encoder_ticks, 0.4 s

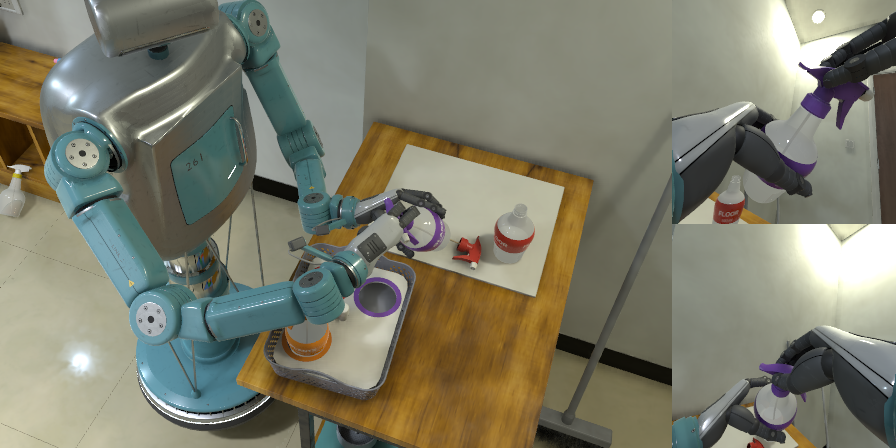R joints 61 23 -38 77 117 -54 -25, 549 -5 1178, -19 84 -51, 56 52 64, 14, tips 15 41 124, 21 67 125, 4 74 125. L joints 30 2 -48 95 -76 -69 120, 588 65 1093, 97 -11 -22, -23 -70 -67, 81, tips 14 3 125, 21 -98 127, 3 -88 127. Torso joints 352. Base. Camera 895 -760 2151, -33 55 -77, 85 52 0
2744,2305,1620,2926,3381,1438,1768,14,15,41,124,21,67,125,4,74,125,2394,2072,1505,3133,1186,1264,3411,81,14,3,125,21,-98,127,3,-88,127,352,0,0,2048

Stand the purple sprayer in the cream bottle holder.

2872,2387,1458,3065,3156,1557,2185,0,16,54,118,21,57,122,4,72,124,2411,2129,1521,3247,1443,1300,3372,65,13,-16,128,20,-88,129,4,-76,126,352,0,0,2048
